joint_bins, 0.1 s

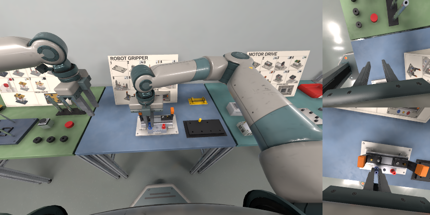R joints 91 12 -88 118 92 -91 107, 437 36 78, 0 0 -100, -1 -100 0, 13. L joints 113 58 -102 125 104 -89 -26, 482 291 157, 0 0 -100, 100 -3 0, 43. Torso joints 656. Base. Camera 135 -3 530, 67 -4 -74, -6 -100 0

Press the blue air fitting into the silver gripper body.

128 128 128 128 128 128 128 1 128 128 128 128 128 128 128 86 128 128 128 128
